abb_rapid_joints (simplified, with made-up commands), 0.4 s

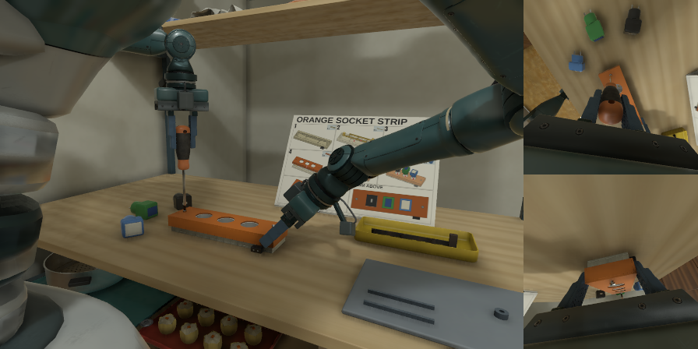R joints 54 47 -86 88 103 -36 -57, 467 -118 30, 14 66 -74, -98 21 0, 78. L joints 91 27 -97 84 91 -85 -81, 515 113 205, 1 2 -100, 66 -75 -1, 33. Torso joints 462. Base. Camera -140 -244 281, 95 24 -20, 25 -97 1
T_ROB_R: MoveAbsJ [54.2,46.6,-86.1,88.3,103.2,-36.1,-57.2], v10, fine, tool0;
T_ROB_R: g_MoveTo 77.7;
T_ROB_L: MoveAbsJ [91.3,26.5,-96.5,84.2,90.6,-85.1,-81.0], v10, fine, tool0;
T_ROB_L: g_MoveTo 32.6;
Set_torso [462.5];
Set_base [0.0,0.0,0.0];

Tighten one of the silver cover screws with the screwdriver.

T_ROB_R: MoveAbsJ [54.1,46.5,-86.0,88.2,103.4,-36.1,-57.4], v10, fine, tool0;
T_ROB_R: g_MoveTo 67.7;
T_ROB_L: MoveAbsJ [90.9,27.3,-96.1,84.9,90.5,-84.4,-134.5], v10, fine, tool0;
T_ROB_L: g_MoveTo 0.0;
Set_base [-0.2,-0.1,0.0];
